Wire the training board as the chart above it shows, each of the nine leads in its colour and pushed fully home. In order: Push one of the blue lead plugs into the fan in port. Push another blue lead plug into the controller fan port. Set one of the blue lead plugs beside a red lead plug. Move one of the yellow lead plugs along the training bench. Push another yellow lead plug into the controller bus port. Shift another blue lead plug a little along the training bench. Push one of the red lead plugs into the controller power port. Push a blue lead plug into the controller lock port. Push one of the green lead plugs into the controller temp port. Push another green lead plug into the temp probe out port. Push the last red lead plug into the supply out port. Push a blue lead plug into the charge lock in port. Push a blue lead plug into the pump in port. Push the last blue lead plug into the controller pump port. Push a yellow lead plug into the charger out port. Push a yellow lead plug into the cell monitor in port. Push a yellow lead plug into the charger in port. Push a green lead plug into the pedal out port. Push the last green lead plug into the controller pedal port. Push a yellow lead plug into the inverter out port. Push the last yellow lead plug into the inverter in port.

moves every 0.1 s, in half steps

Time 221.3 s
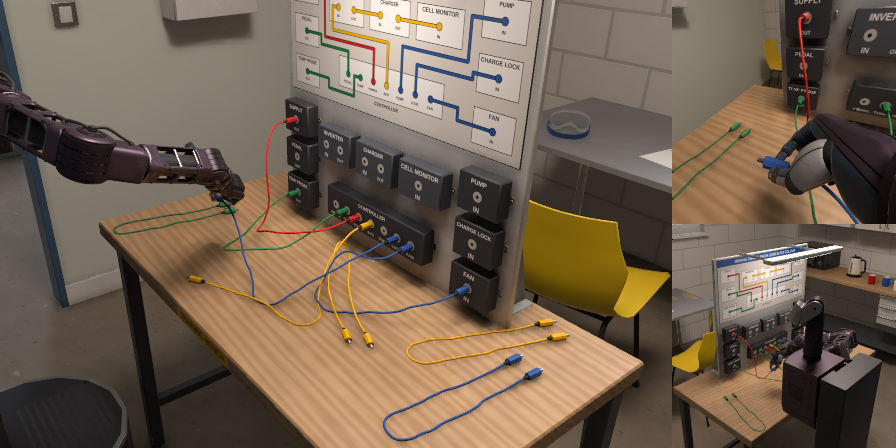C527 R431654595452576543575510566002t513529604i517550605m506538553r492536547l482535543e390601516

R524398469492500509500t503522491i504478490
R524400469492500509500i500478489
R522402470494498508500t505522491
R519412475494498506500
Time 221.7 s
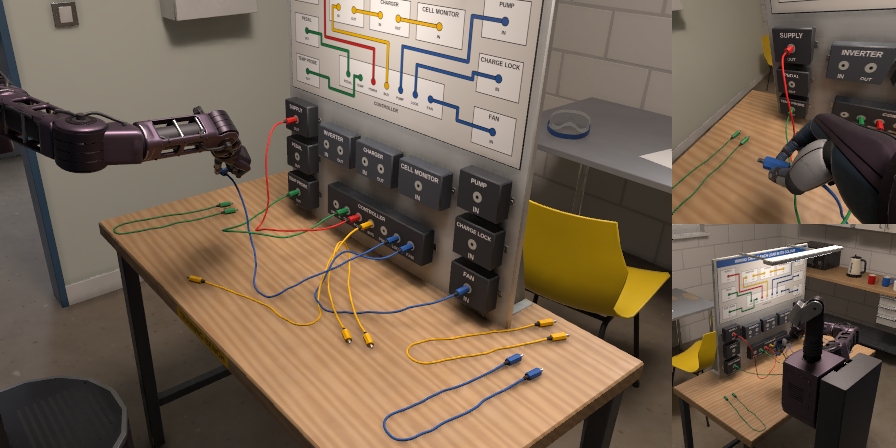C527 R436635588447575539574518565002t513529604i513549605m506538553r492536547l482535543e390595514

R516426478495500506500
R509456489497500503500t503519492i503482492m500500499e506486505
R503480497t502512496i502489496e506488505
Rt501510497i499490497
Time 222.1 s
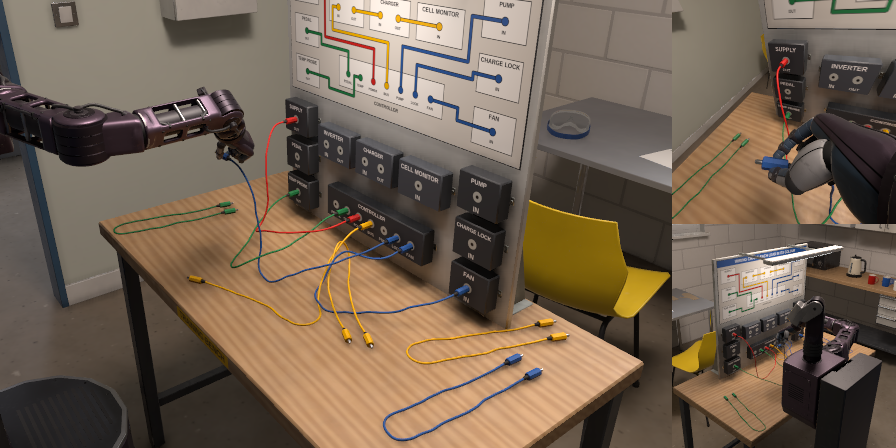C527 R438627586446575538573520565002t513529604i516550605m506538552r492536547l482535543e391592515

Rt503510497i497490496
hold
hold
hold
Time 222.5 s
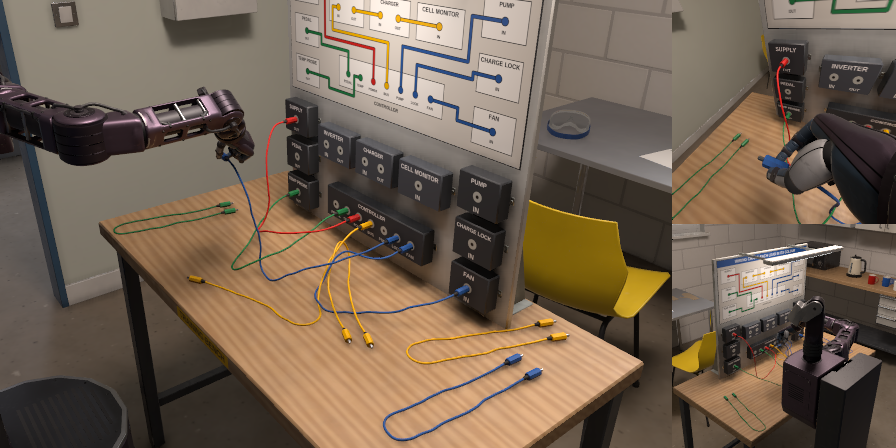C527 R438627586446575538573520565003t515528604i513550605m506537552r492536547l482535543e391591515

B500499500
B501494500
B502487500
B503479500
